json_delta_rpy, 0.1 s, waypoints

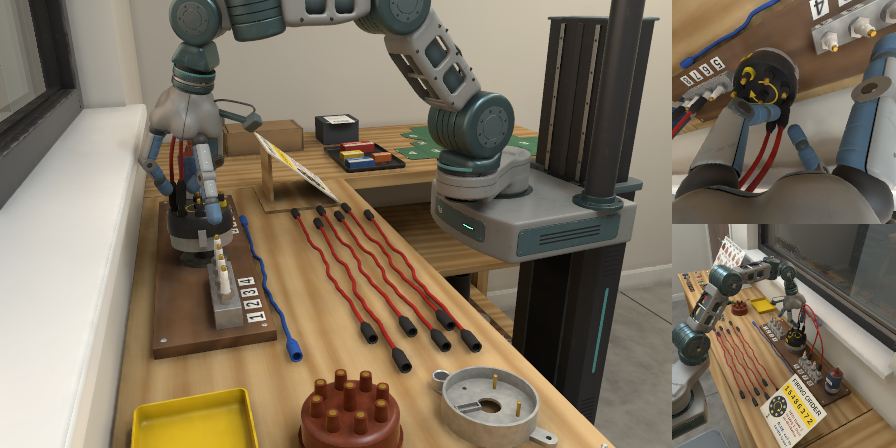R 692 64 1022, 20 -22 -95, 95 29 13, 21, tips 0 -20 158, 124 0 139, 0 20 157, -125 0 137. Base. Camera 755 963 1283, -32 -88 -36, -94 34 -2

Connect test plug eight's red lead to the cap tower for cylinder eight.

{"arm": {"position": {"x": 0.1, "y": -0.4, "z": -0.3}, "rotation": {"roll": -0.6, "pitch": -0.3, "yaw": 0.6}, "grip": 0.09, "thumb": {"thumb_x": 0.0, "thumb_y": 5.0, "thumb_z": 0.0}, "index": {"index_x": 0.1, "index_y": 0.0, "index_z": -0.6}, "middle": {"middle_x": 0.0, "middle_y": -4.0, "middle_z": 0.0}, "ring": {"ring_x": 1.6, "ring_y": 0.0, "ring_z": 1.6}}, "base": {"forward": 0.0, "left": 0.0, "turn_left": 0.1}}
